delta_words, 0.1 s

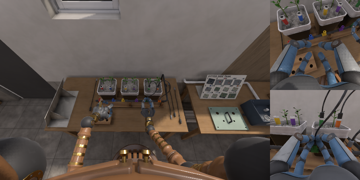R 111 957 506, -5 -4 100, 73 68 6, 9, tips 0 -14 177, 15 1 177, 5 15 174, -14 -4 174. L -226 890 402, 24 67 70, 82 -53 22, 41, tips 0 30 179, 31 0 179, 0 -31 179, -30 0 179. Base. Head 0 57. Camera 1115, 0 84 54, 100 0 0

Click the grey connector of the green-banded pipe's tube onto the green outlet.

R up 2 near 13 tipaway 0 open 30t500485502i515498502m495516505r484505505 L left 43 down 15 away 16 tipnear 5 ccw 9 tipleft 3 open 1t500501500i501500500m500500500r500500500 B500500500
